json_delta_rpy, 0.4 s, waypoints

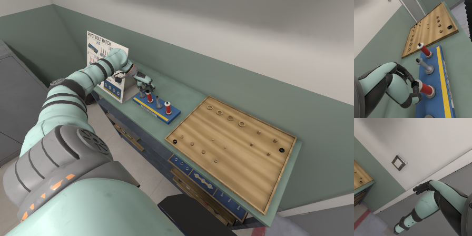R 405 -350 508, 0 0 -100, 100 0 0, 81, tips 13 -10 103, 18 89 104, 3 90 105. L 430 567 91, 0 0 -100, -61 79 0, 6, tips 15 -26 90, 15 -51 92, 5 -38 53. Base. Head 40 47. Camera 97 53 583, 46 44 -77, 64 -76 -6

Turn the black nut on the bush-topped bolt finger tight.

{"right": {"position": {"x": 0.9, "y": -0.8, "z": -0.6}, "rotation": {"roll": 0.1, "pitch": -0.1, "yaw": 0.0}}, "left": {"position": {"x": 0.0, "y": -0.1, "z": 0.1}, "rotation": {"roll": 0.0, "pitch": 0.1, "yaw": 0.0}, "grip": 0.12, "thumb": {"thumb_x": -0.1, "thumb_y": 3.2, "thumb_z": 0.1}, "index": {"index_x": -0.2, "index_y": -2.7, "index_z": 0.2}, "middle": {"middle_x": 0.0, "middle_y": 0.0, "middle_z": -0.1}}, "base": {"forward": 0.3, "left": -0.5, "turn_left": 0.0}}
